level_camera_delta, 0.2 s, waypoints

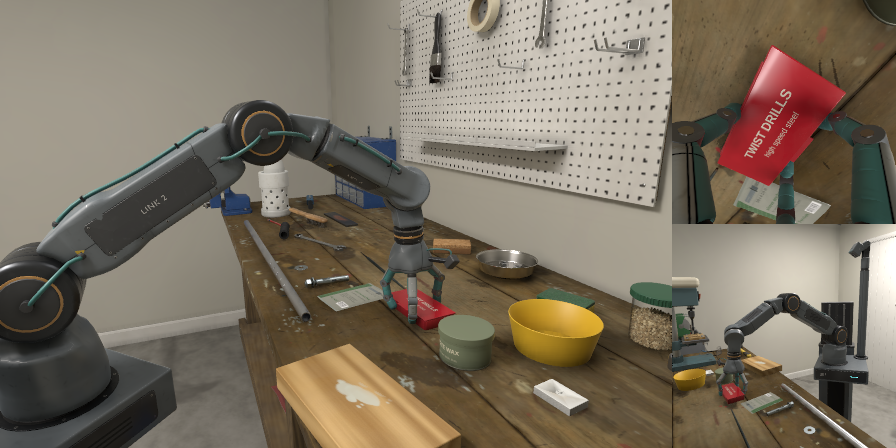R 150 402 848, 7 100 3, -91 8 -40, 83, tips 0 -58 146, 36 26 146, -38 26 146. Camera 421, -1 25 97, 100 4 0

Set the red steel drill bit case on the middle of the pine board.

R501482500500500500484t500517499i490489498m509490498
